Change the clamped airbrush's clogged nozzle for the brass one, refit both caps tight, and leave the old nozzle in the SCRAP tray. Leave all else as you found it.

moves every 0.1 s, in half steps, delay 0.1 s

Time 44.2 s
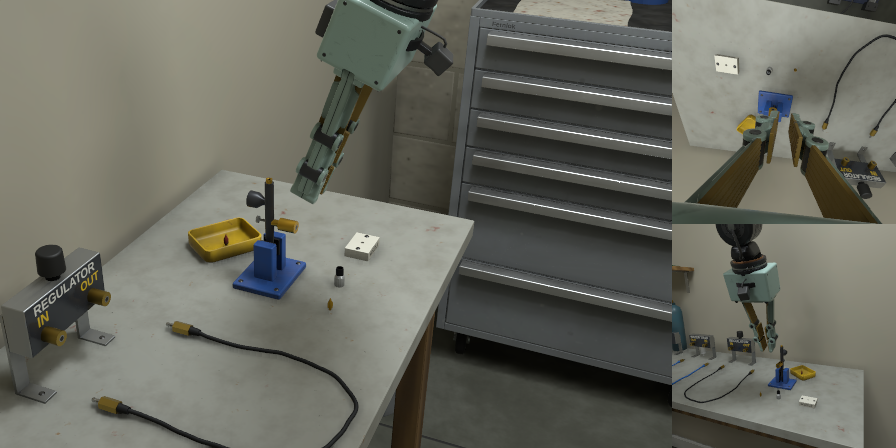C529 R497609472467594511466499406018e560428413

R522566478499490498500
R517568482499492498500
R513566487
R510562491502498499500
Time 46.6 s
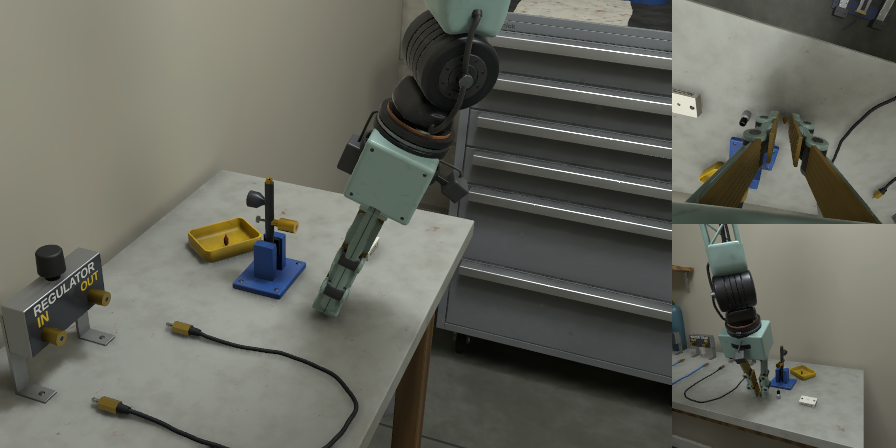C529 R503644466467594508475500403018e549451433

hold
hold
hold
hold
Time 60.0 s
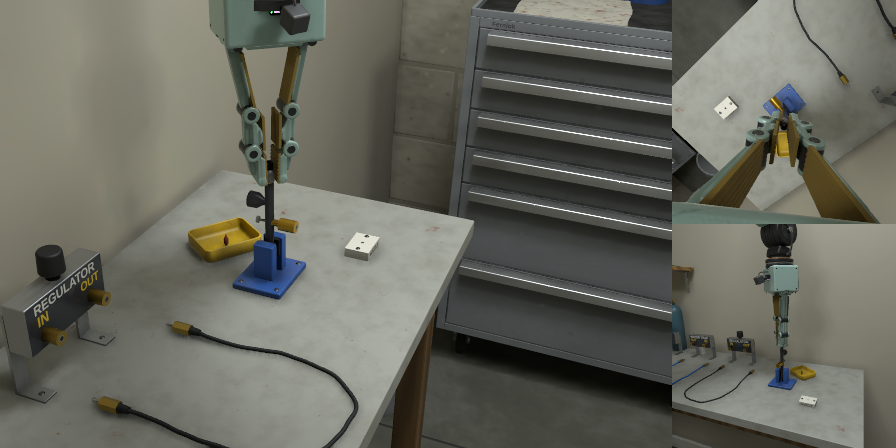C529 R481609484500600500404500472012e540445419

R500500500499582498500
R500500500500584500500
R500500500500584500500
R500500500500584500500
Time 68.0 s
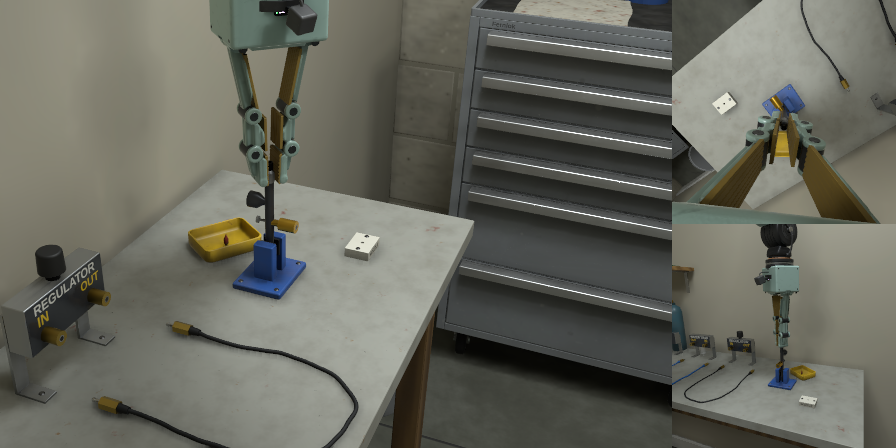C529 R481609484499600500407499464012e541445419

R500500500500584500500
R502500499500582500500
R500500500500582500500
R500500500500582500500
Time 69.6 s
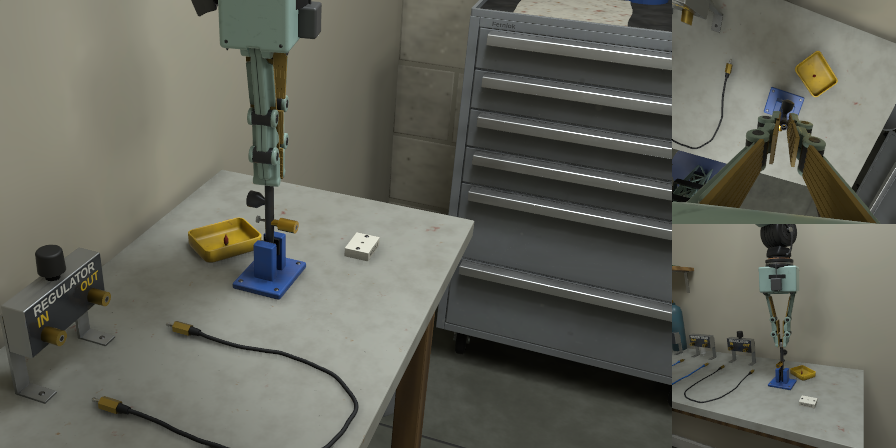C529 R481609484500600500519500598012e540445419

R500500500500500500507
R500500500500500500500
hold
R500500500500492500500
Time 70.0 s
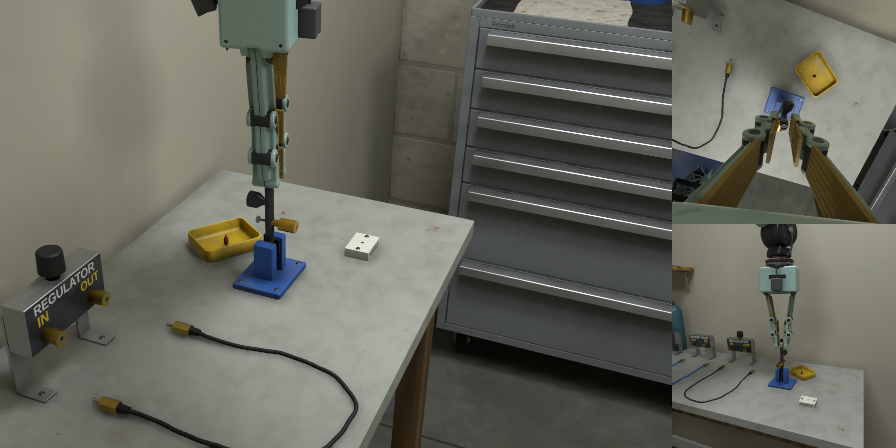C529 R481609484500600500519500598019e540445419

R500500500500462500500
R500500500500432500500
R500500500500418500500
R500500500500418500500
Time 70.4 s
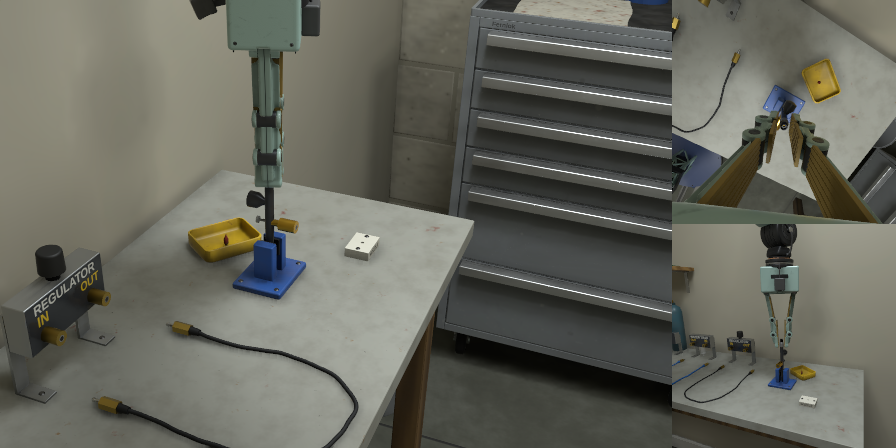C529 R481609484500600500493500600019e540445419

R500500500500418500500
R500500500500418500500
R500500500500416500500
R500500500500416500500
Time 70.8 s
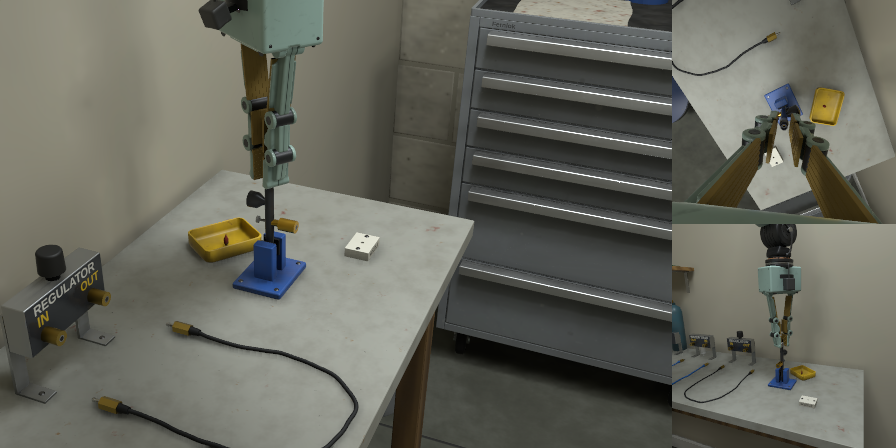C529 R481609484500600500437500578019e540445419

R500500500500418500500
R500500500500418500500
R500500500500418500500
R500500500500418500500
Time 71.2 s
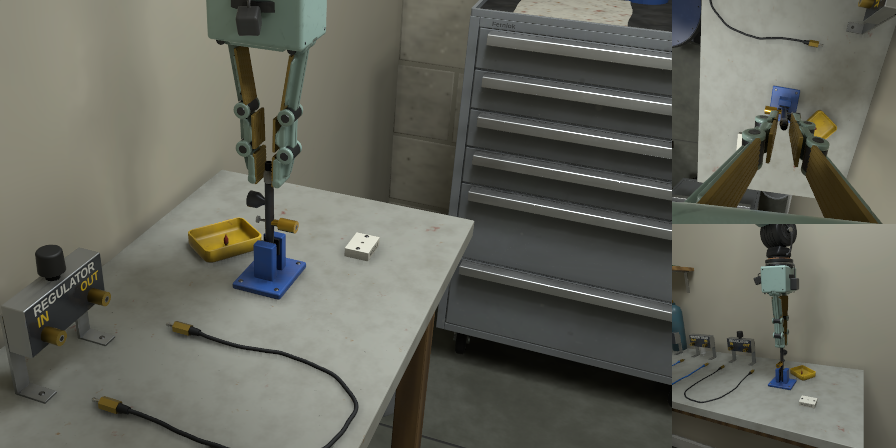C529 R481609484500600500404500527019e540445419

R500500500499418498500
R500500500499418498500
R500500500500418500500
R502500499500416500500
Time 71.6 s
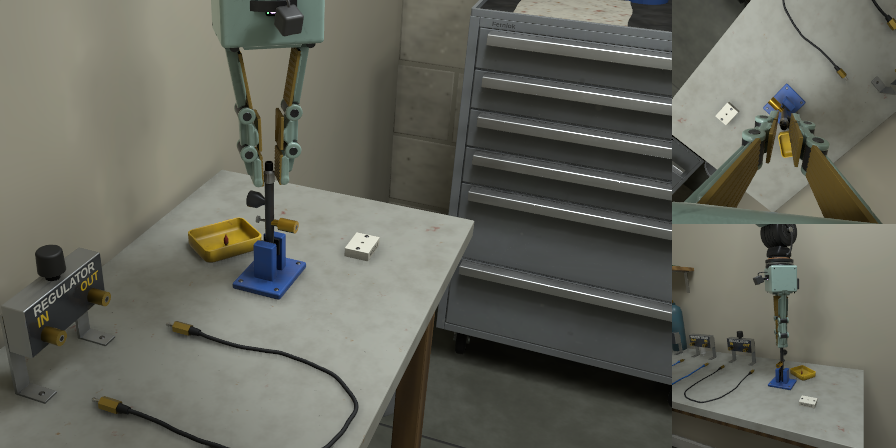C529 R481609484500600500406500467019e540445419

R500500500500416500500
R500500500500418500500
R500500500500418500500
R500500500500418500500
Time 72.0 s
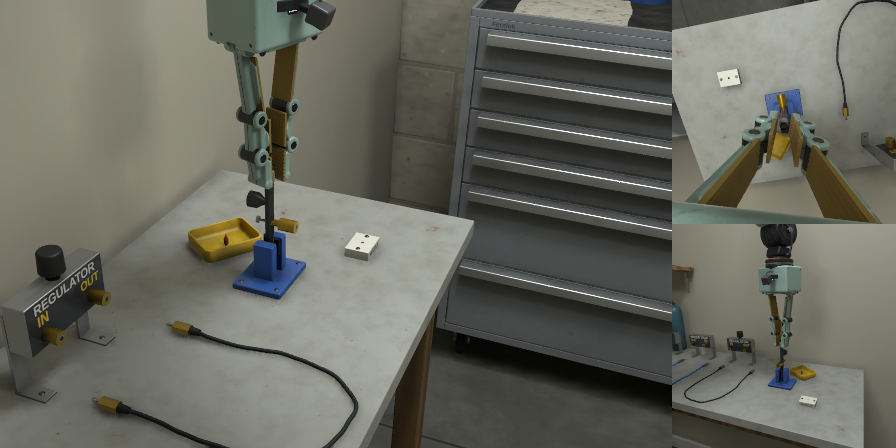C529 R481609484500600500442500418019e540445419

R500500500500418500500
R500500500500418500500
R500500500500418500500
R500500500500418500500
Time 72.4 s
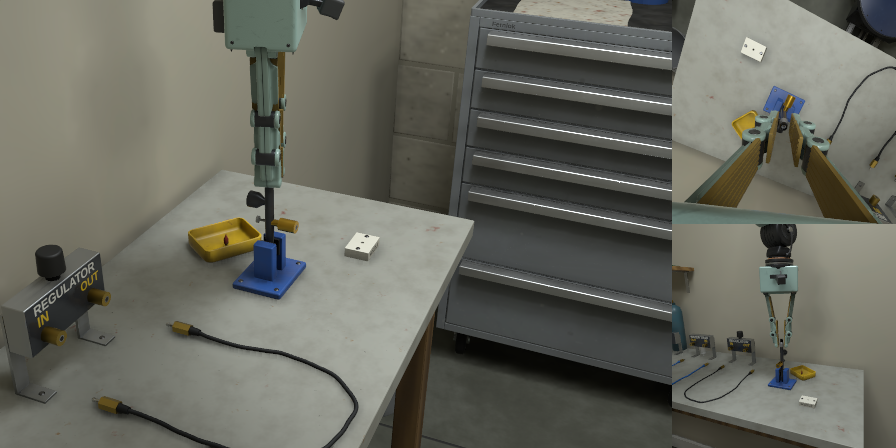C529 R482609484500600500500500400019e540445419

R500500500500418500500
R500500500500416500500
R500500500500418500500
R500500500500418500500
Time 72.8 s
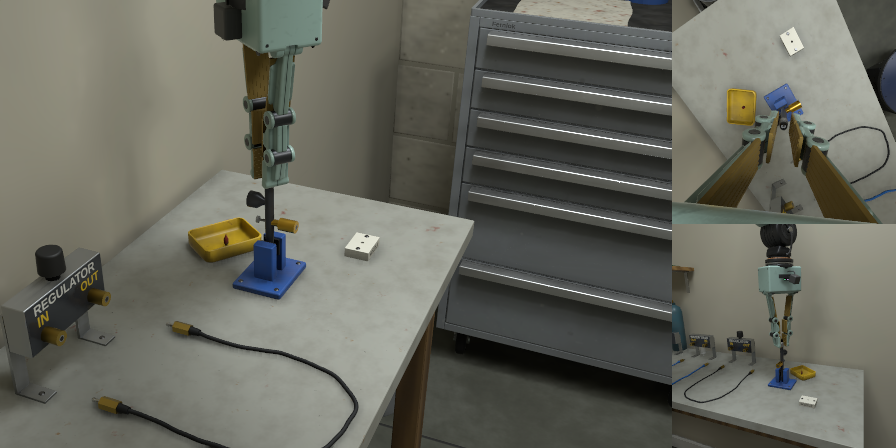C529 R481609484500600500558500418019e540445419

R500500500500418500500
R500500500500418500500
R500500500500418500500
R500500500500418500500
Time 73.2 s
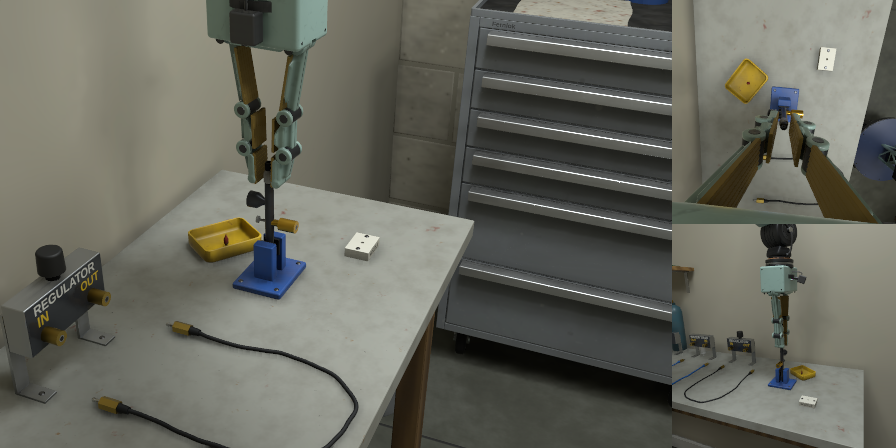C529 R481609484500600500594500466019e540445419

R500500500500438500500
R500500500500472500500
hold
R500500500500500500481
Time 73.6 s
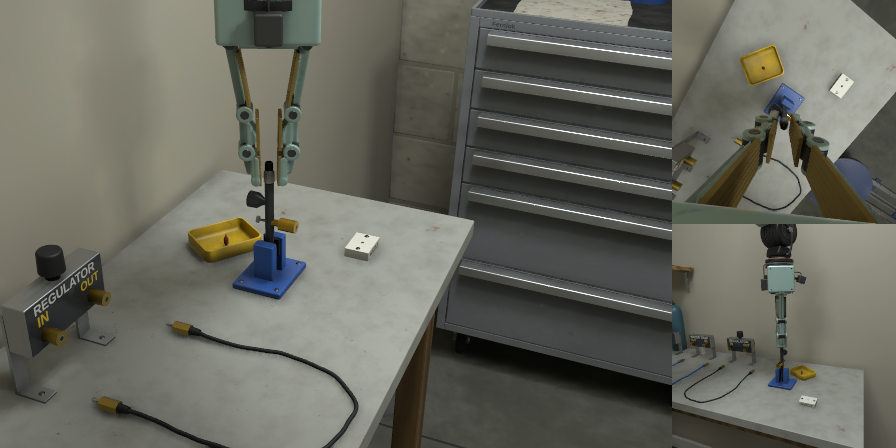C529 R481609484500600500600500509019e540445419

hold
hold
hold
hold
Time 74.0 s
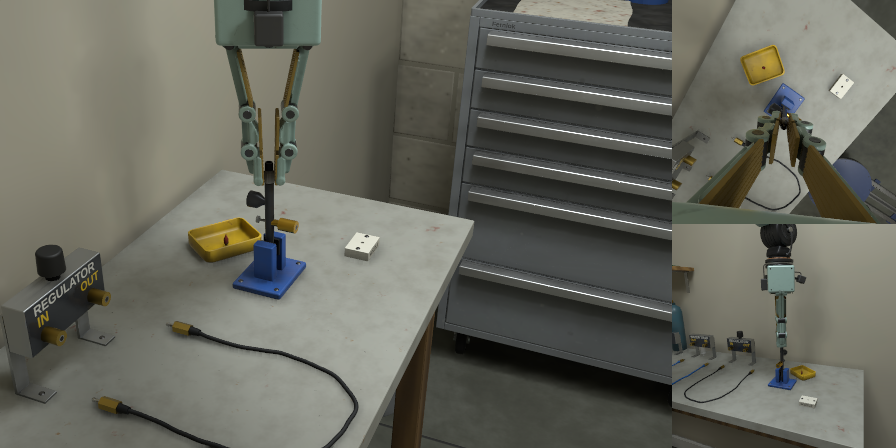C529 R481609484500600500600500509012e540445419

R500500500500522500500
R500500500500554500500
R500500500500576500500
R500500500500582500500
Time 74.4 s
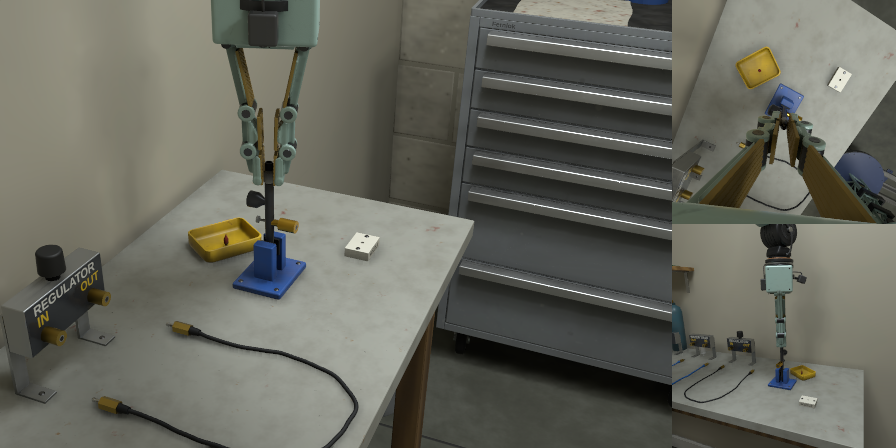C529 R481609484500600500600500491012e540445419

R500500500500584500500
R500500500500582500500
R500500500500582500500
R502500499500584500500
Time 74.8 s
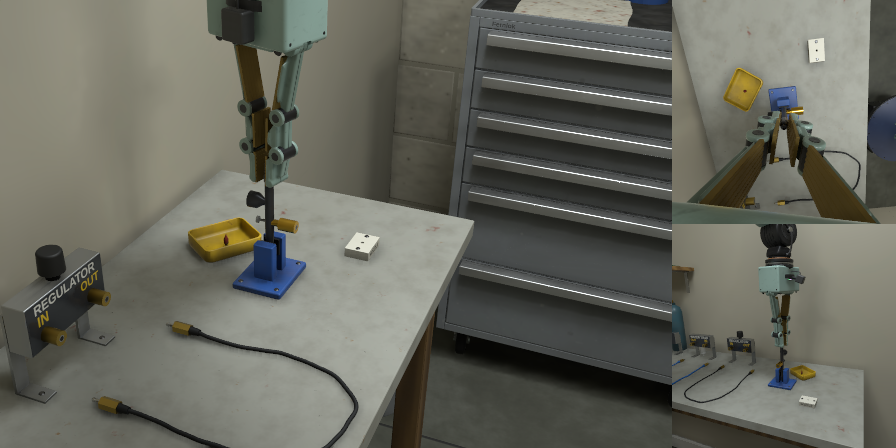C529 R481609484500600500576500435012e540445419

R502500499500582500500
R502500499500582500500
R502500499500582500500
R502500499500584500500
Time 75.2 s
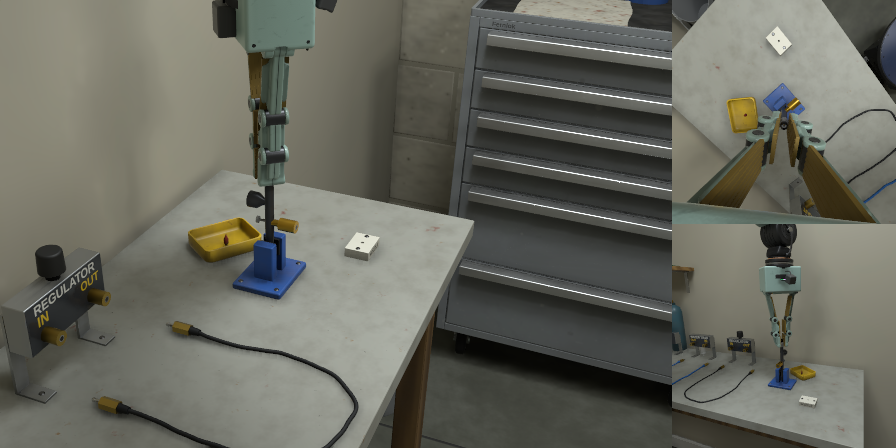C529 R481609484500600500525500403012e540445419

R502500499500582500500
R502500499500582500500
R502500499500584500500
R502500499500582500500
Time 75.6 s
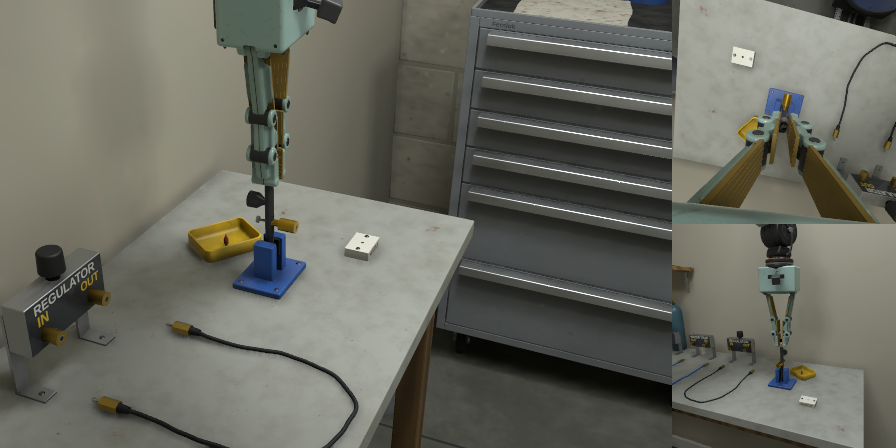C529 R481609484500600500464500407012e540445419

R502500499500582500500
R502500499500584500500
R502500499499584498500
R502500499499582498500
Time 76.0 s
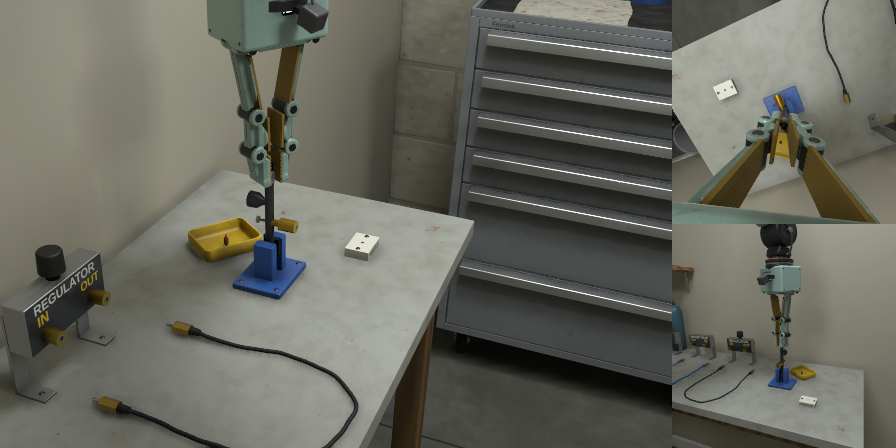C529 R481609484500600500417500445012e540445419

R501500497500582500500
R501500497500582500500
R502500499500582500500
R502500499500582500500
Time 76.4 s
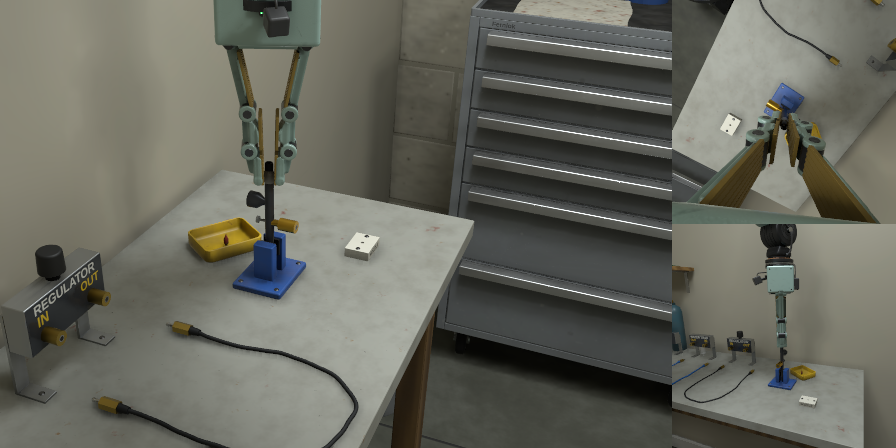C529 R481609484500600500400500502012e540445419

R502500499500582500500
R499500498497582499500
R499500498500582500500
R499500498500584500500
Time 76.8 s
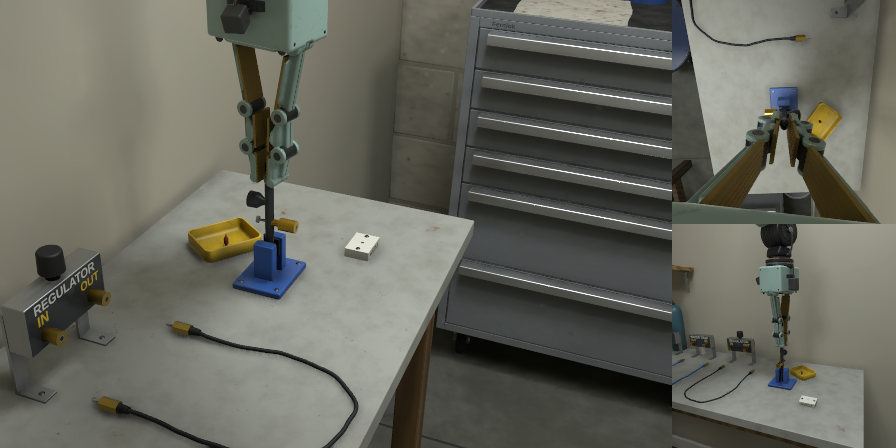C529 R481609484500600500419500559012e540445419

R500500500500584500500
R500500500498582501500
R500500500501582502500
R500500500500584500500
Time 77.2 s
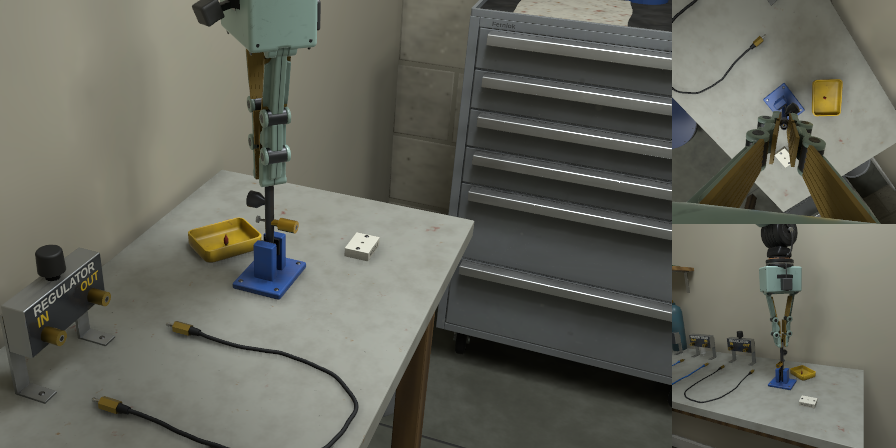C529 R482609484500600500468500595012e540445419

R500500500500576500500
R500500500500546500500
hold
hold
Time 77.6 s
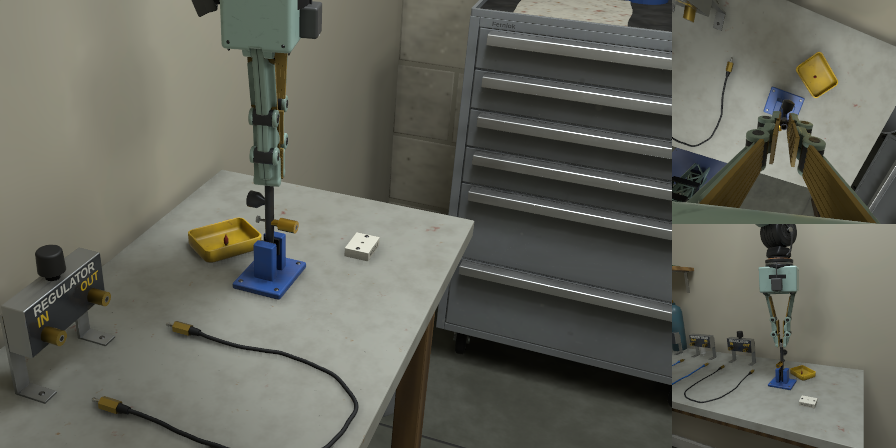C529 R482609484500600500518500598012e540445419

R500500500500500500510
R500500500500500500507
hold
hold
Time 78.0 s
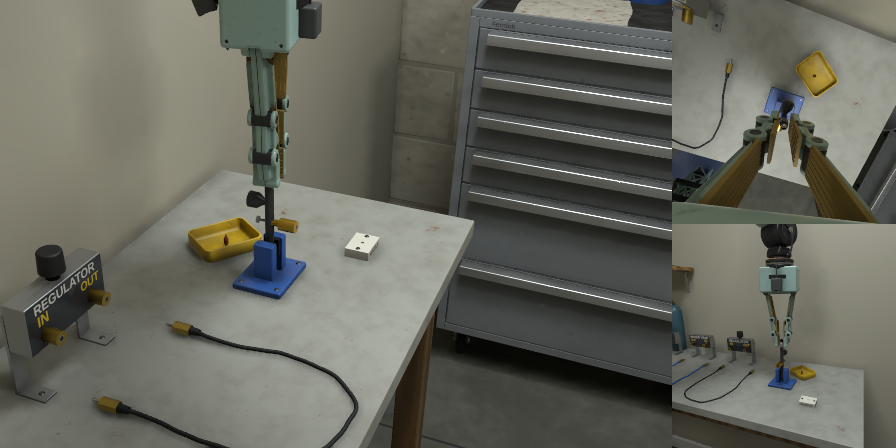C529 R482609484500600500519500598022e540445419

hold
R500500500500478500500
R500500500500446500500
R500500500500424500500
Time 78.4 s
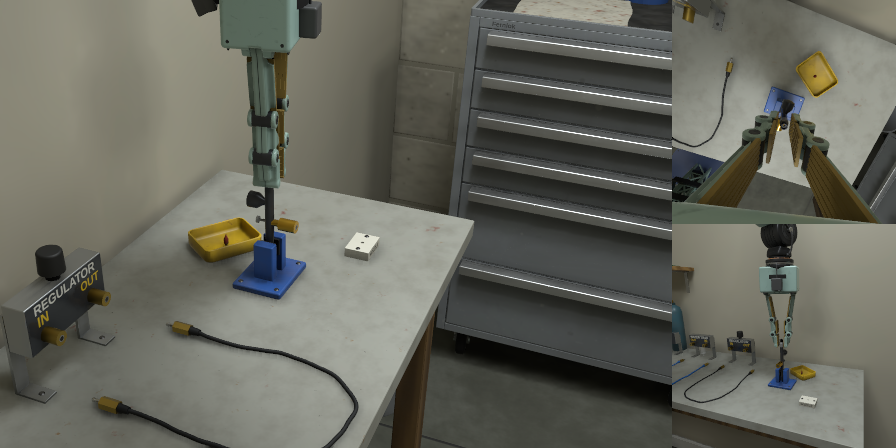C529 R482609484500600500514500599019e540445419

R500500500500416500500
R500500500500416500500
R500500500500418500500
R500500500500418500500
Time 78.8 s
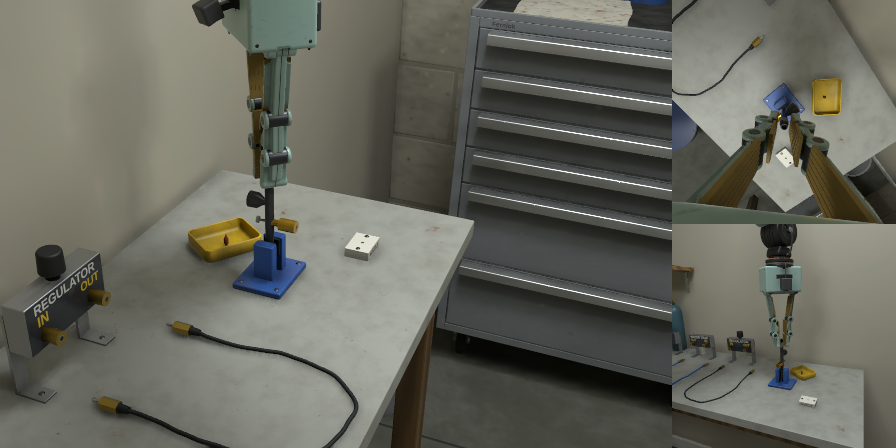C529 R482609484500600500456500590019e540445419

R500500500500418500500
R500500500500416500500
R500500500500418500500
R500500500500418500500
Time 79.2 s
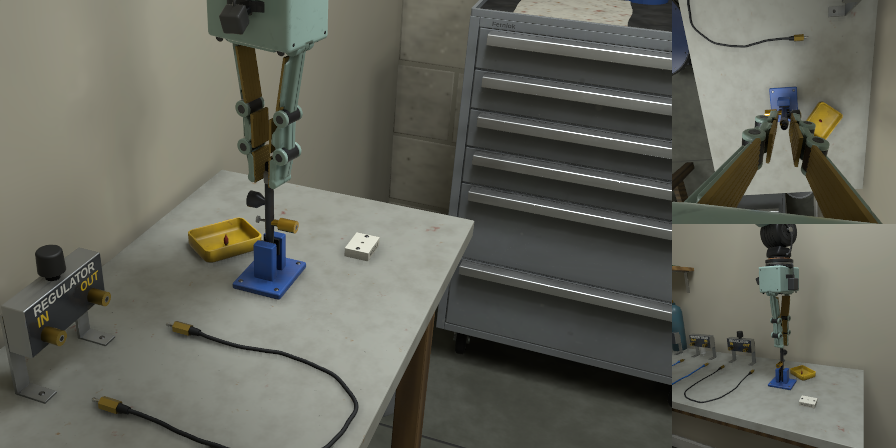C529 R482609484500600500412500548019e540445419

R500500500500418500500
R500500500500416500500
R500500500500418500500
R500500500500418500500
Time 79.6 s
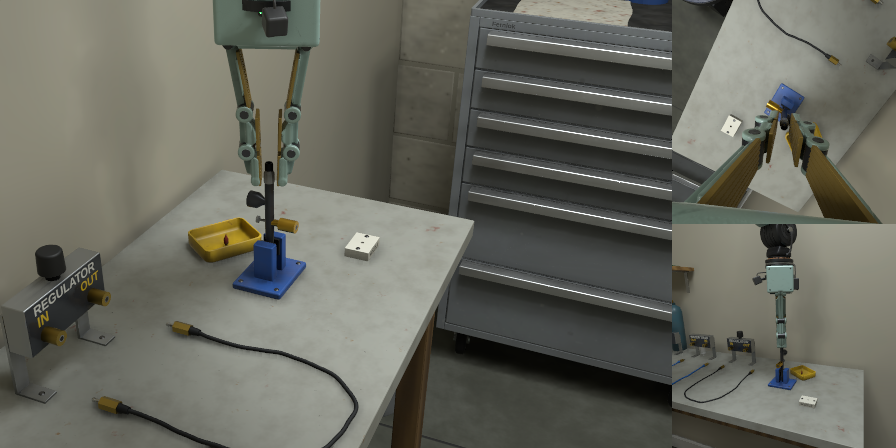C529 R482609484500600500401500489019e540445419

R500500500500418500500
R500500500500416500500
R500500500500418500500
R500500500500418500500
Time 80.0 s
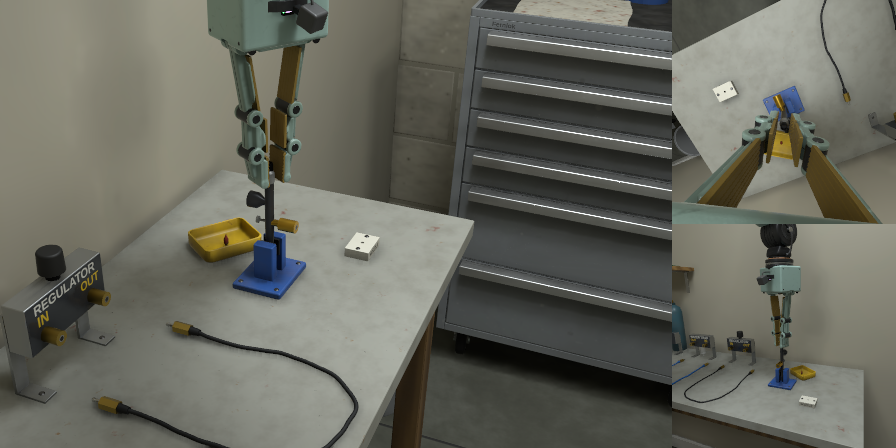C529 R481609484500600500425500434019e540445419

R500500500500418500500
R500502500500418500500
R500500500500416500500
R500500500500418500500
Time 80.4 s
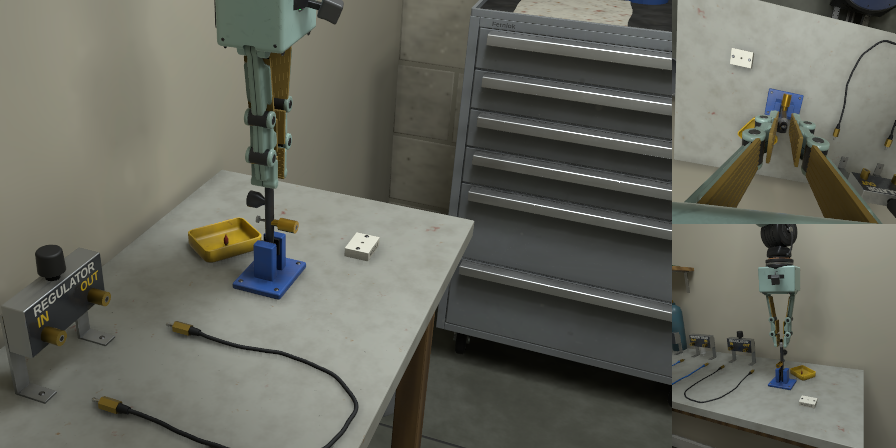C529 R481609484500600500477500403019e540445419

R500500500502418499500
R500500500502418499500
R500500500500418500500
R500500500500418500500
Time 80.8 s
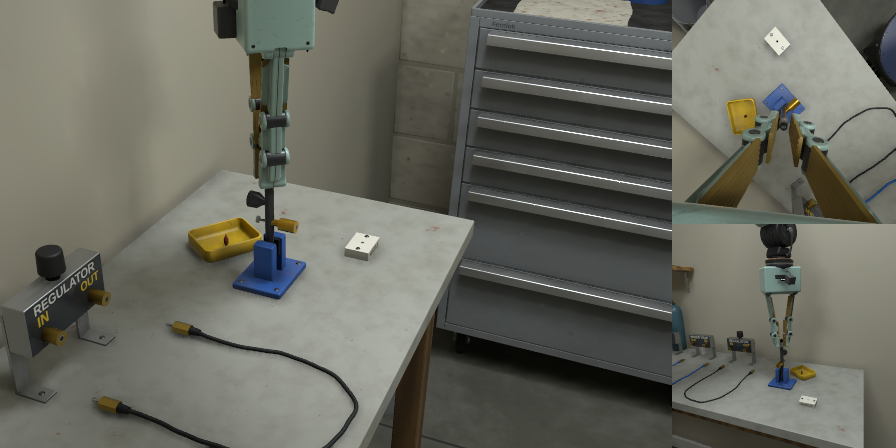C529 R481609484500600500538500407019e540445419

R500500500500418500500
R500500500500416500500
R500500500500418500500
R500500500500418500500
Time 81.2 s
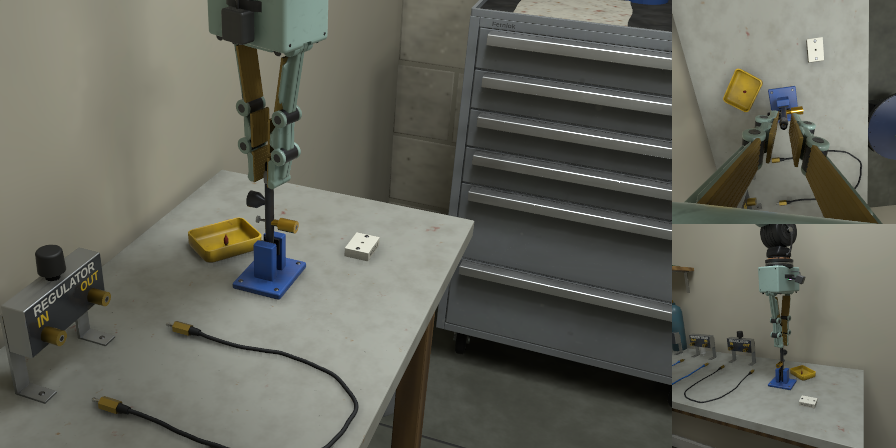C529 R481609484500600500584500446019e540445419

R500500500500418500500
R500500500500426500500
R500500500500454500500
hold
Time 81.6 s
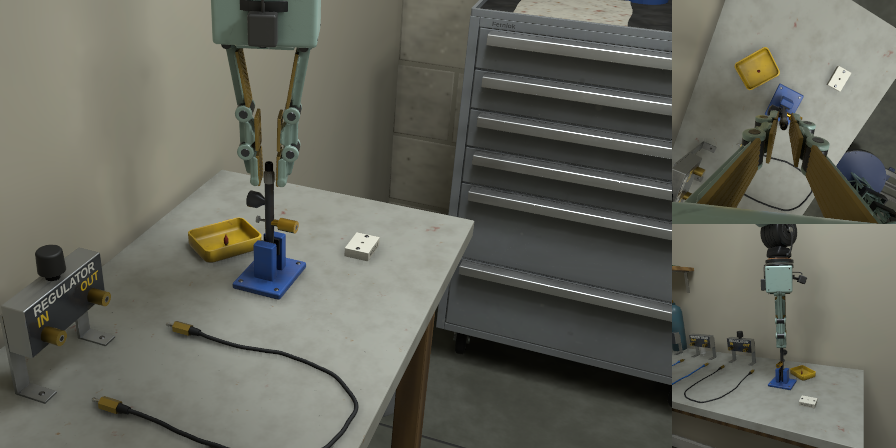C529 R481609484500600500600500502019e540445419

R500500500
R500502500500502500481
hold
R500500500500500500500
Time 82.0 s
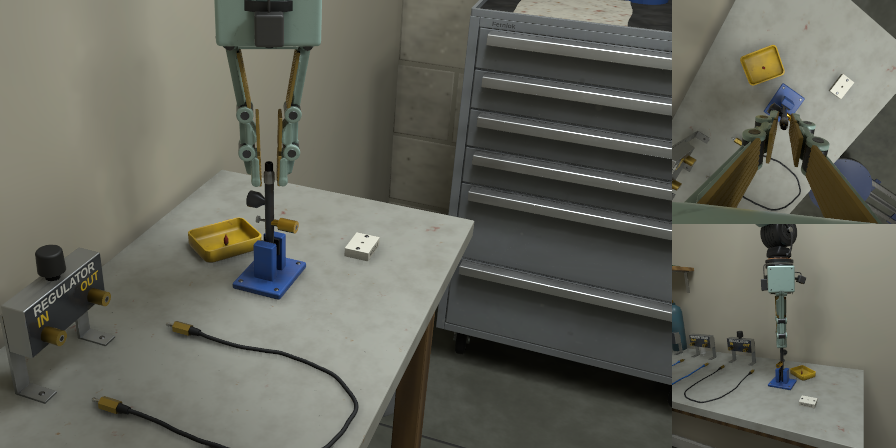C529 R481609484500600500600500509019e540445419

hold
hold
hold
R500500500500508500500
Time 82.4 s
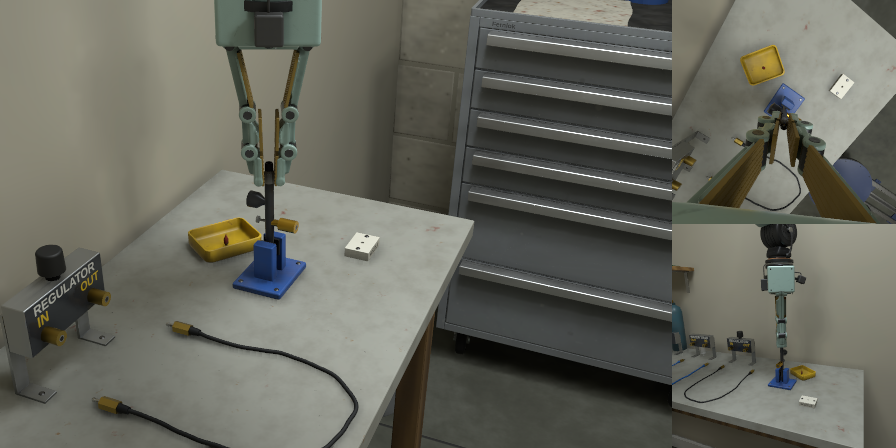C529 R481609484500600500600500509012e540445419

R500500500500538500500
R500500500500568500500
R500500500500580500500
R500500500500582500500
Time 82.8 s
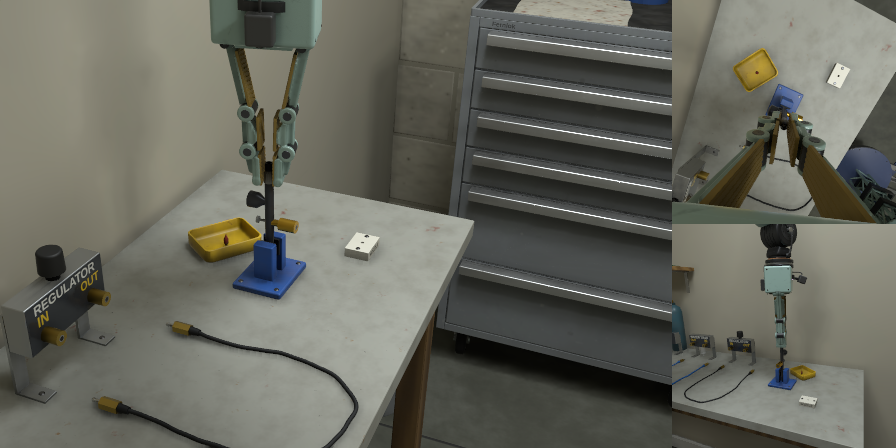C529 R481609484500600500598500483012e540445419

R500500500500582500500
R500500500500582500500
R500500500500582500500
R502500499500584500500
